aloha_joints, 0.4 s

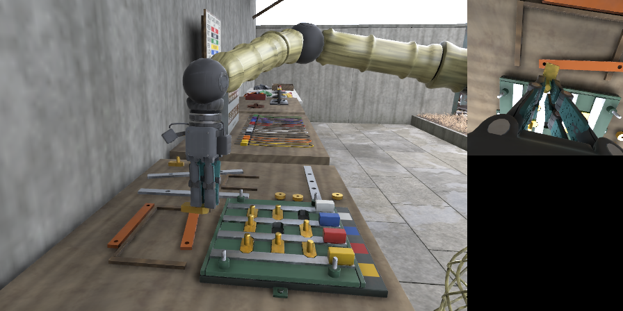R joints 101 20 71 76 105 75 76, 879 8 108, 2 5 -100, -38 -92 -6, 11. Torso joints 647. Base. Camera 907 664 373, -13 -96 -26, -99 13 1
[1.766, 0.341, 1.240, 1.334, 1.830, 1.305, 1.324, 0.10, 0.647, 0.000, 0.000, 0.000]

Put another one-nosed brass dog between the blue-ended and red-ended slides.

[1.764, 0.432, 1.277, 1.509, 1.793, 1.281, 0.810, 0.00, 0.647, 0.000, 0.000, 0.000]
